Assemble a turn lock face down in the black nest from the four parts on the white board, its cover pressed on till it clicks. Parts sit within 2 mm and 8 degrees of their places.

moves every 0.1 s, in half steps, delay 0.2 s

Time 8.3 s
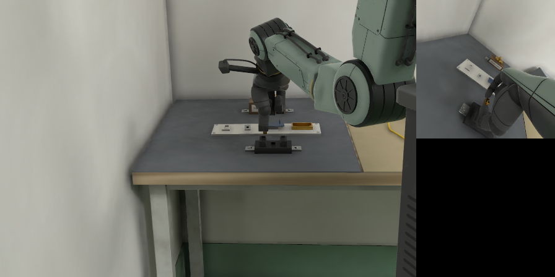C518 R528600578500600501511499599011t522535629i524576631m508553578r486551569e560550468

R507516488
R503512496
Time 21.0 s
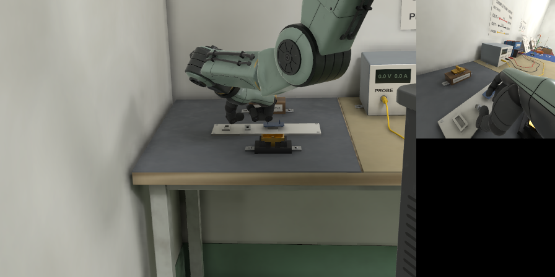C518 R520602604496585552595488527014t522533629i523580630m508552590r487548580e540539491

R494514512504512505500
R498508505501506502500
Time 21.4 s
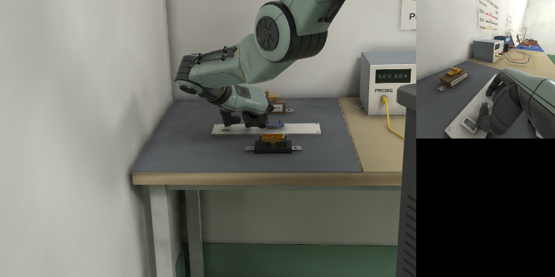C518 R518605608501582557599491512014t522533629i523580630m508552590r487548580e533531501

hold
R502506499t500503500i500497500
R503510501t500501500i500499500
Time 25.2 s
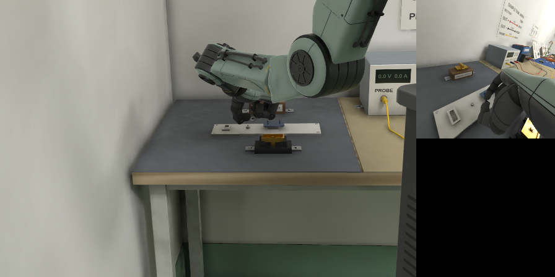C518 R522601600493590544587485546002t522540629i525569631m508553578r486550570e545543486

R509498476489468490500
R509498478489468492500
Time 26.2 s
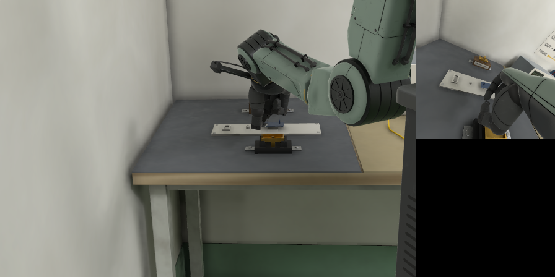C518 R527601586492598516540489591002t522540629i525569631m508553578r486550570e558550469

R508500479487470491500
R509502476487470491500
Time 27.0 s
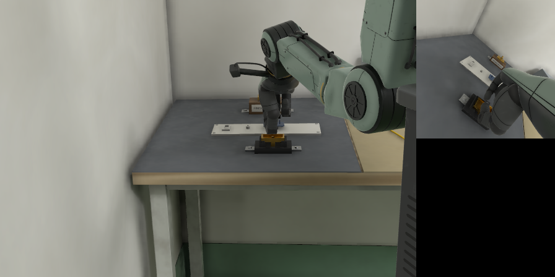C518 R531601574500600500503500600002t522540629i525569631m508553578r486550570e562551463

hold
hold
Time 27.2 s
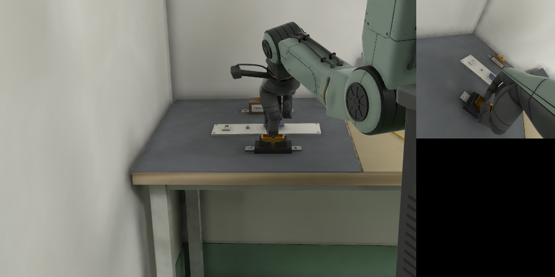C518 R531602573500600500503500600002t522540629i525569631m508553578r486550570e563551462

R500502500502502513500
R502506499502502523500
R502506499500502518500
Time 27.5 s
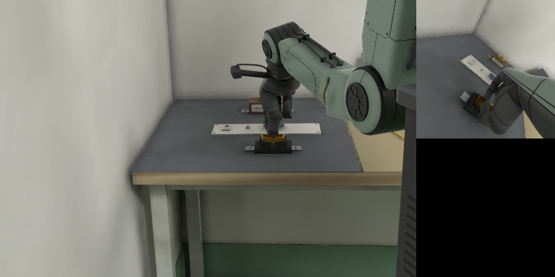C518 R531602573499600500503500600002t522540629i525569631m508553578r486550570e563552461

hold
R498502501
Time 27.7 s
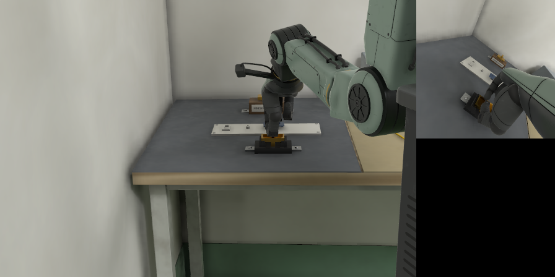C518 R531602573491600501504499600002t522540629i525569631m508553578r486550570e564552460

R500504500
R500504500
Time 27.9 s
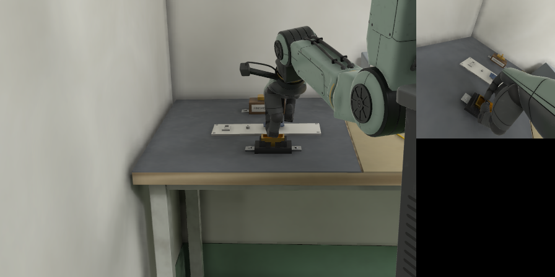C518 R531603573488599500505500600002t522540629i525569631m508553578r486550570e564552460

R500504500
hold
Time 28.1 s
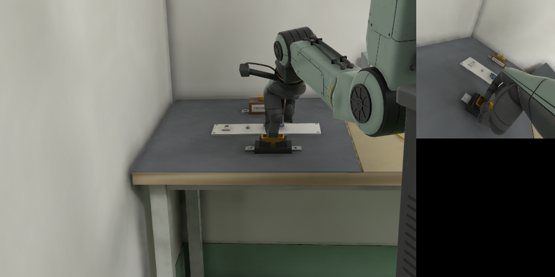C518 R530603573488599500505500600002t522540629i525569631m508553578r486550570e564552460

hold
Rt501503499i500497499
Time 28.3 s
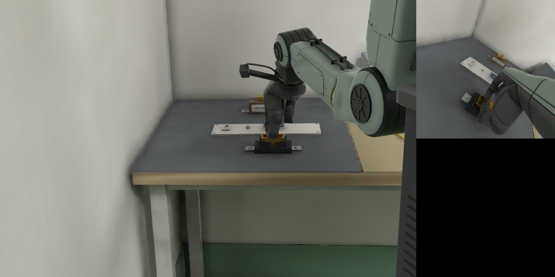C518 R530603573488599501505500600002t522540629i525569631m508553578r486550570e564552460

R502502499t500501500i500499500
Rt500499500i500501500
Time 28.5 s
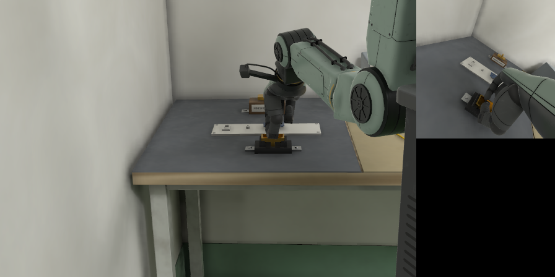C518 R530603573488599501505500600002t522540629i525569630m508553578r486550570e564552460

R502498499
R500494500t500498500i500502500
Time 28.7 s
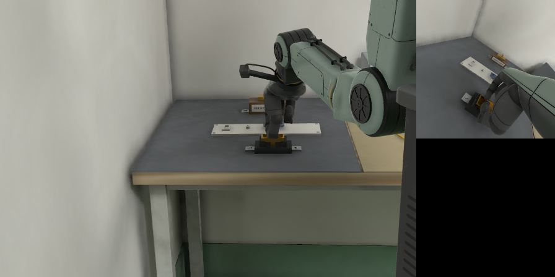C518 R531603573488599501505500600002t523540629i524569631m508553578r486550570e564552460

R499488503t500497500i500504500m500500502r500499502
R501482511t500495500i499507500m500499506r500499505
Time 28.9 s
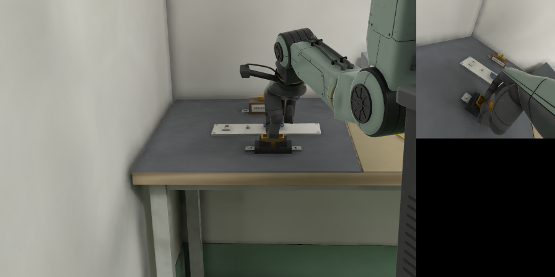C518 R531603573488599500505500600003t522539629i525569631m508553578r486550570e564552460

R502482523501500497500t500492500i499510500m500500507r500499507
R505490544500500496500t500492501i498509500m500500507r500499506
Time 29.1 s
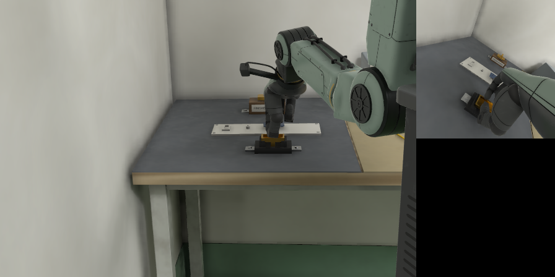C518 R531602574488599500505500600005t522538629i525571631m508553578r486550570e564552460

R507496565499500494500t500496500m500500506r500499505
R509500580498500492500
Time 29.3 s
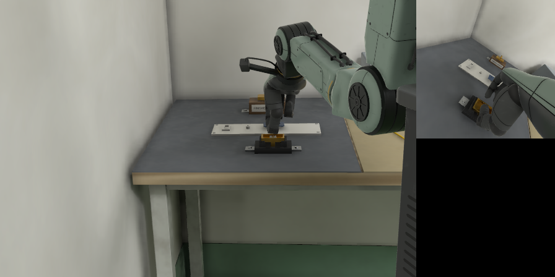C518 R531600576489599501505500600011t522534629i524577631m508553583r487549575e563551463

R509500584500502491500
R508502578500502491500
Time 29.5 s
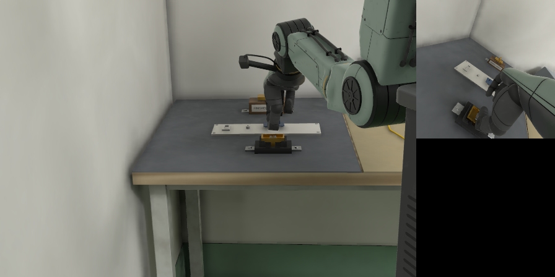C518 R532600583491600500505500600018t522530629i523582631m508553587r487548578e562550469

R508504567501500493500
R506506555502500495500
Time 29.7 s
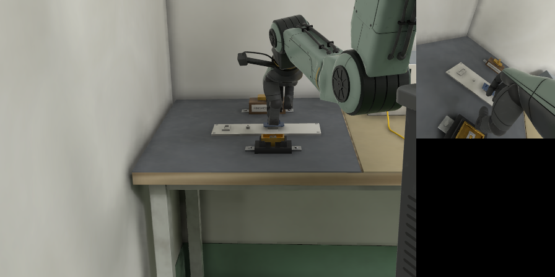C518 R533600592495600500505501600018t522530629i523582631m508553589r487548579e560548479

R506510541502502495500
R504514527
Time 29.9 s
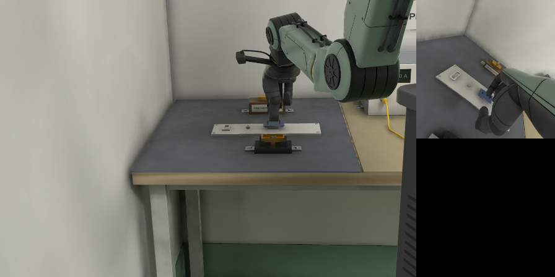C518 R534601602498600499505501600018t522530629i523582631m508553589r487548579e558544489

R501512515
R499508507
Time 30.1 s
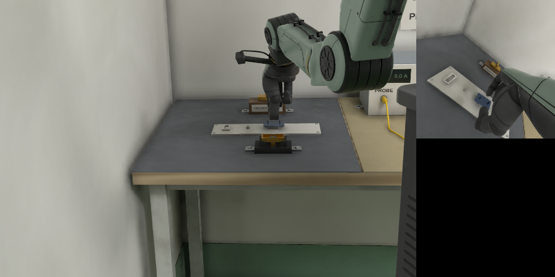C518 R535602605499600499506501600018t522530629i523582631m508553589r487548579e558543491

hold
R500500500
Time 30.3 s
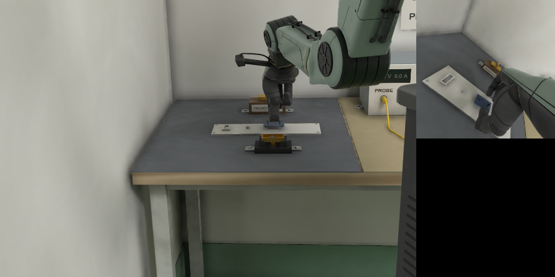C518 R535603607500600500506500600018t522530629i523582631m508553589r487548579e557542493

hold
hold
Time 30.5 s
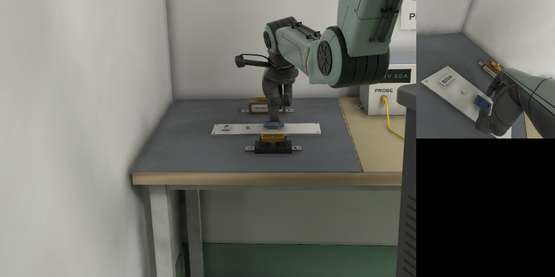C518 R535604607500600500506500600018t522530629i523582631m508553589r487548579e557542493

R501508502
R501516506
R501516506
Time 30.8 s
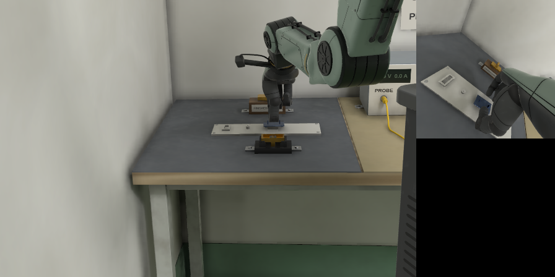C518 R535604607500600500506500600018t522530629i523582631m508553589r487548579e557542493

R501514502
R500510500
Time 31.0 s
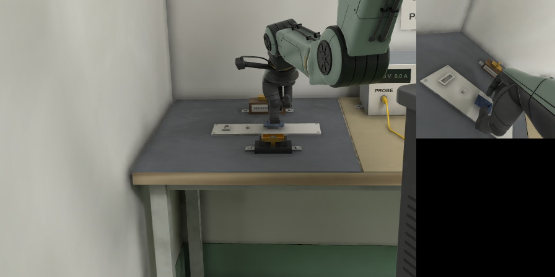C518 R535605608500600500506500600018t522530629i523582631m508553589r487548579e557541494

R500508500
hold
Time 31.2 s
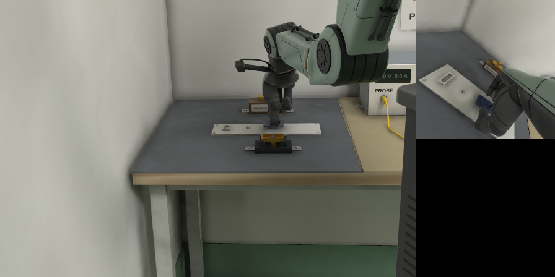C518 R535607608500600500506500600018t522530629i523582631m508553589r487548579e557541494

hold
hold
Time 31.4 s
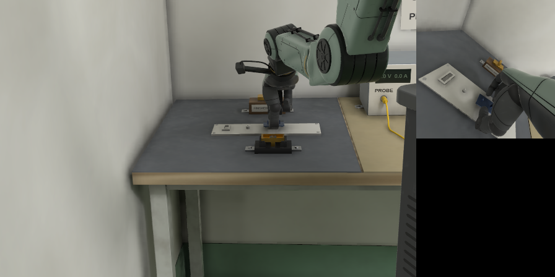C518 R535608608500600500506500600018t522530629i523582631m508553589r487548579e557541495

hold
Rt500503500i501496500
R500502500t500505500i501495500
Ri501495500
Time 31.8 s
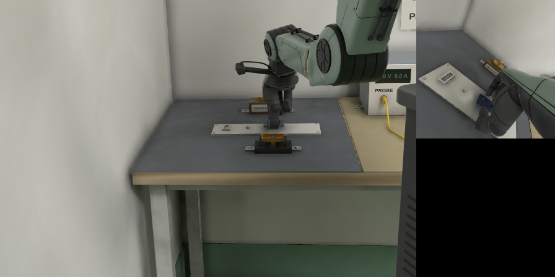C518 R535608609500600500506500600018t522530629i523582631m508553589r487548579e557541495

R500500500i500495500
Rt500497500i500499500
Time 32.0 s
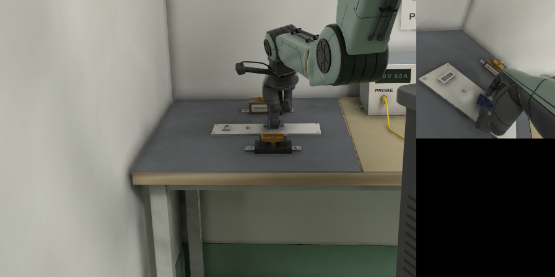C518 R535608608500600500506500600014t522533629i523579631m508553589r487548579e557541495

Rt500500499i500497499m500500499r500500499
Rt500502498i500497498m500500496r500500496
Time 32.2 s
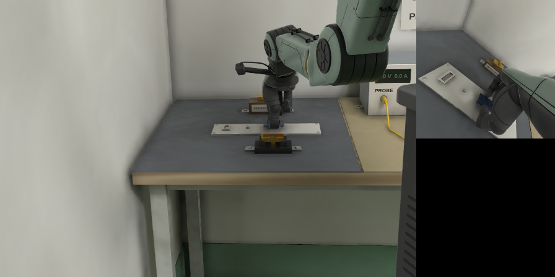C518 R535608609500600500506500600012t522534629i523577631m508553589r487548579e557541495

Rt500504498i500496498
Rt500504499i501496498m500500496r500500496
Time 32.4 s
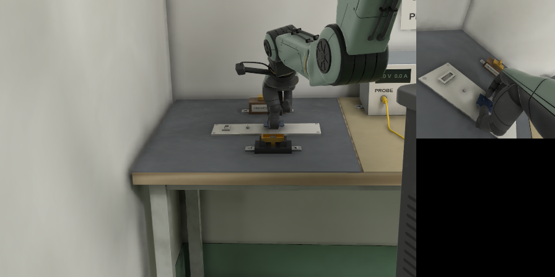C518 R535608609500600500506500600013t522533629i523577631m508553589r487548579e557541495

Ri501495498m500500496r500500497
R500498500m500500496r500500497
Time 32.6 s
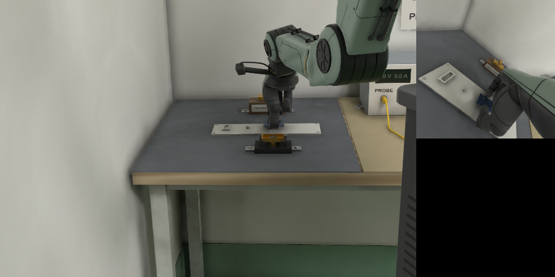C518 R535608608500600500506500600012t522534629i523577631m508553586r487548576e557541495

R500494500m500500496r500501497
R500490500
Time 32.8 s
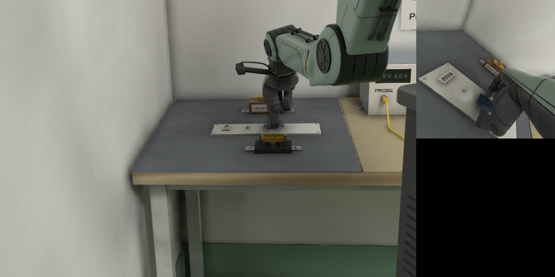C518 R535608608500600500506500600012t522534629i523577631m508553583r487548574e557541495

R500486500m500500497r500501498
R499478498
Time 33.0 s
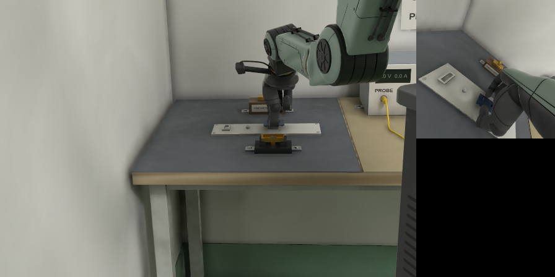C518 R535607609500600500506500600012t522534629i524577631m508553581r487549572e557541494

R499470494m500501498r500501498
R498470477
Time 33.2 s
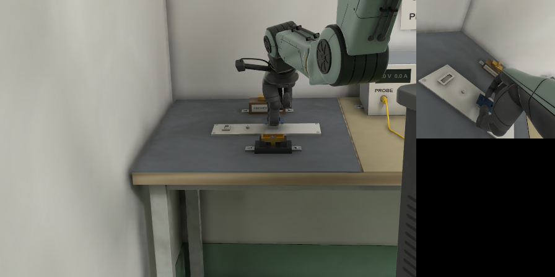C518 R535606608500600500506500600012t522533629i524577631m508553579r487549571e557541494

R494478450499502498500
R492488426499504498500
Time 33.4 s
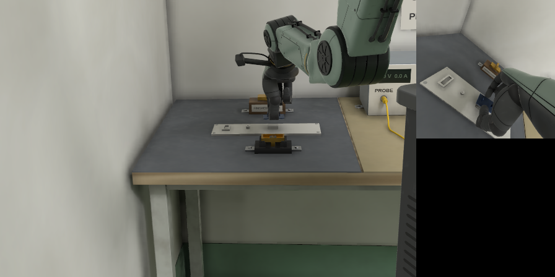C518 R535602607500600500506500600012t522533629i524577631m508553578r487550570e557542493

R491496411500504500500
R488500410498504501500
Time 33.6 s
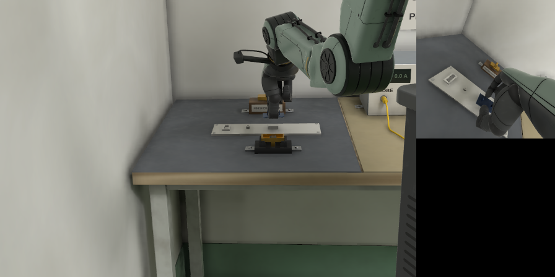C518 R534600601500600500507500600013t522533629i524577631m508554578r487550569e558544488

R490502418497504499500
R492502431
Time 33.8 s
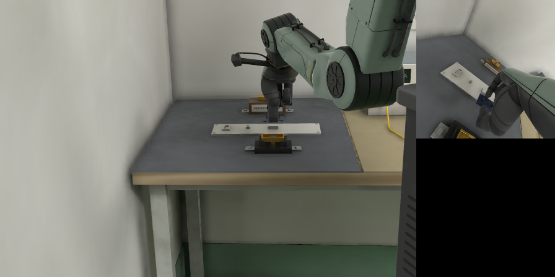C518 R533600590500600501509499600013t522533629i524577631m508554578r487550569e559547479

R496504444498502501500
R496506458498502501500
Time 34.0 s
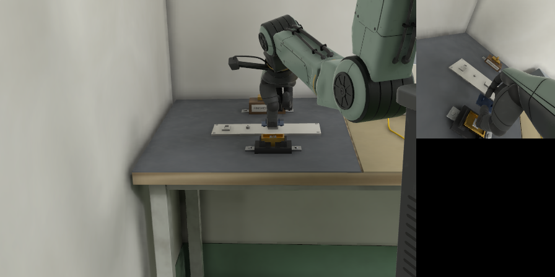C518 R532600580500600501510499599013t522533629i524577631m508554578r487550569e561550468

R497508470
R499506483
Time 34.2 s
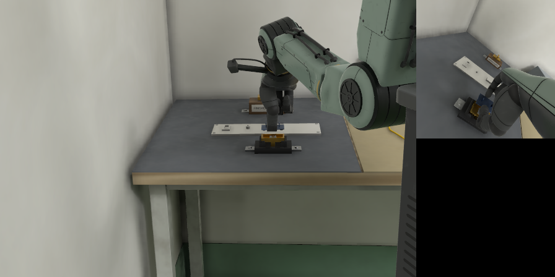C518 R531600575500600500511500599013t522533629i524577631m508554578r487550569e562551464

hold
hold
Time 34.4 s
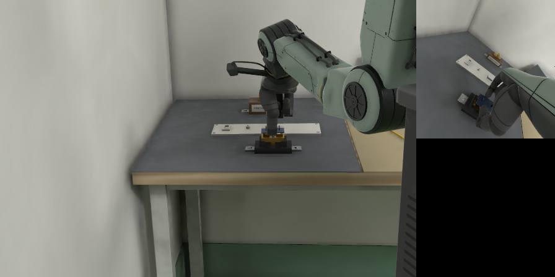C518 R531601573500600500511500599013t522533629i524577631m508554578r487550569e562551463

hold
R500502500498502501500
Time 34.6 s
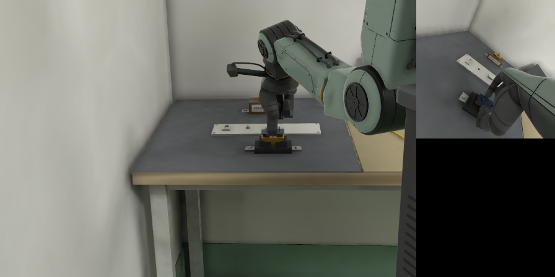C518 R531601573500600500511500599013t522533629i524577631m508554578r487550569e562551462

R500506500495504503500
R501508502
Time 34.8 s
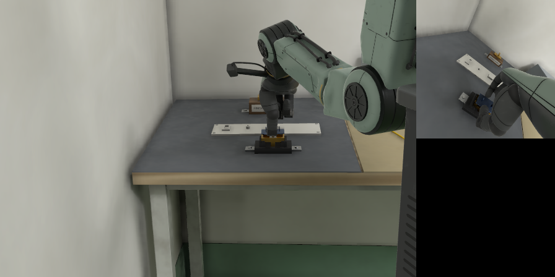C518 R531601573500600499512501599013t522533629i524577631m508554578r487550569e562551463

R501506502
R500506500
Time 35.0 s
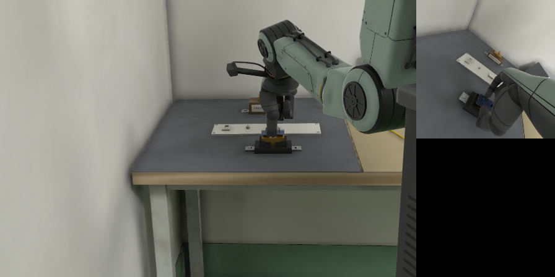C518 R531602573499600498513502599013t522533629i524577631m508554578r487550569e562551463

R499504498
hold
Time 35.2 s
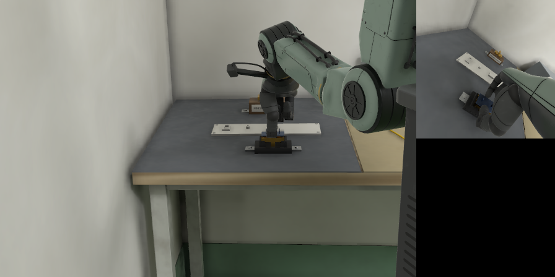C518 R531602573499600497513503599013t522533629i524577631m508554578r487550569e562551464

hold
hold
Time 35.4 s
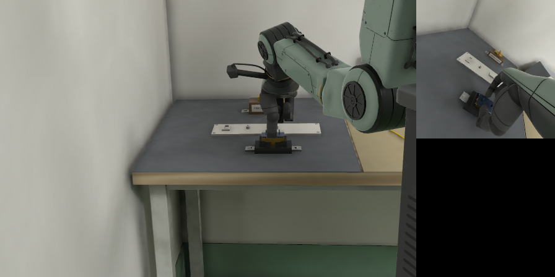C518 R531603573499600497513503599013t522533629i524577631m508554578r487550569e562551464

hold
R500500500t500502499i500498499
Rt500500499i500499500
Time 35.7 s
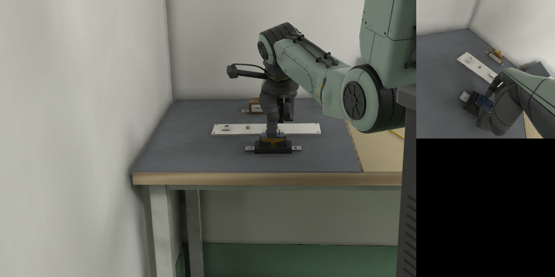C518 R531603573499600497513503599013t522533629i524577631m508554578r487550569e562551463

Rt500499500i500501500
hold
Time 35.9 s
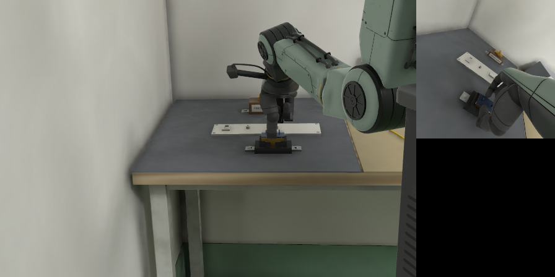C518 R531603573499600497513503599013t522533629i523577631m508554578r487550569e562551463

Rt500498500i500502500
Rt500499500i500503500m500499504r500499504
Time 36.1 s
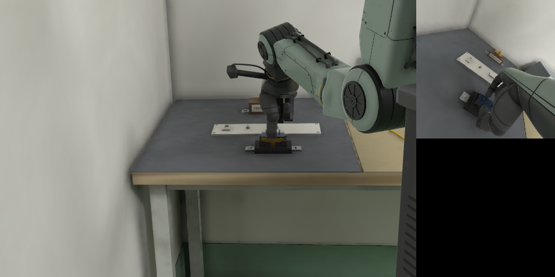C518 R531603573499600497513503599013t522533629i523577631m508554578r487550569e562551463

R500496500m500500507r500499506
R500490500t500501500m500500507r500499507
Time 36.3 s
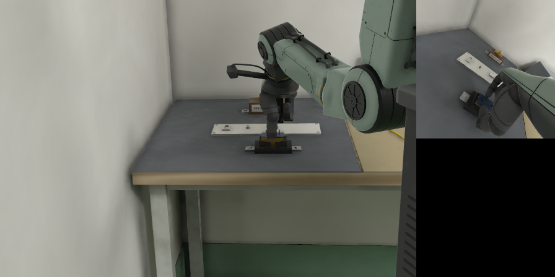C518 R531603573499600497513503599015t522532629i523578631m508554578r487550569e562551463

R502488510502498499500m500500507r500499506
R508494527504498498500m500499505
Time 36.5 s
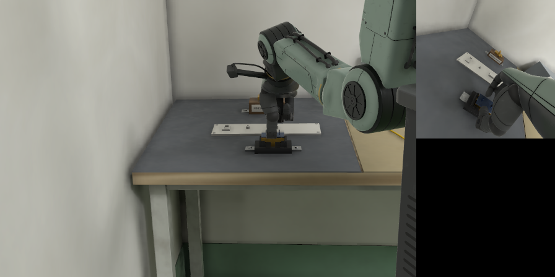C518 R531602573499600497513503599016t522532629i523580631m508553583r487549574e562551463

R509504529504498498500r500500503
R505510515
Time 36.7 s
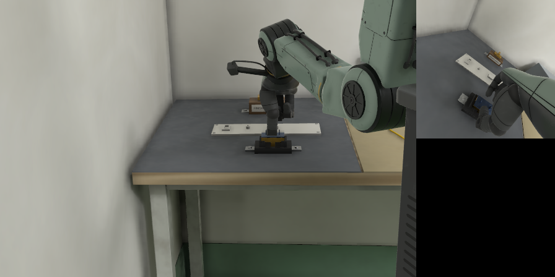C518 R532601575499600499512502599015t522532629i523580631m508553587r487548578e562551464

R502514504m500500501r500500501
R500516500
